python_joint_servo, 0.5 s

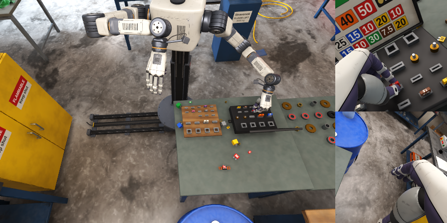R joints 113 18 -84 100 -103 94 -98, 520 18 1380, 0 0 -100, 100 0 0, 96, tips 15 -12 123, 21 106 124, 4 106 125, -13 107 122, -28 104 102. L joints -33 33 46 94 75 -60 -27, 302 571 952, 7 -25 -97, -98 -20 -2, 0, tips 16 -40 124, 16 -55 126, 7 -45 63, -10 -43 55, -22 -42 50. Torso joints 891. Base. Camera 1024 182 2019, -48 -14 -86, -22 98 -4
right.servo_j([1.974, 0.310, -1.474, 1.752, -1.795, 1.633, -1.716])
right.gripper.move(0.096)
right.move_thumb(0.015, -0.012, 0.123)
right.move_index(0.021, 0.106, 0.124)
right.move_middle(0.004, 0.106, 0.125)
right.move_ring(-0.013, 0.107, 0.122)
right.move_little(-0.028, 0.104, 0.102)
left.servo_j([-0.583, 0.570, 0.803, 1.637, 1.313, -1.054, -0.465])
left.gripper.move(0.000)
left.move_thumb(0.016, -0.040, 0.124)
left.move_index(0.016, -0.055, 0.126)
left.move_middle(0.007, -0.045, 0.063)
left.move_ring(-0.010, -0.043, 0.055)
left.move_little(-0.022, -0.042, 0.050)
torso.move(0.891)
base.move(0.000, 0.000, 0.000)

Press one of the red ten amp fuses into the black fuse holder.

right.servo_j([1.973, 0.307, -1.475, 1.748, -1.795, 1.633, -1.718])
left.servo_j([-0.581, 0.571, 0.798, 1.630, 1.312, -1.054, -0.467])
left.move_thumb(0.016, -0.051, 0.120)
left.move_index(0.019, -0.042, 0.121)
left.move_ring(-0.011, -0.043, 0.055)
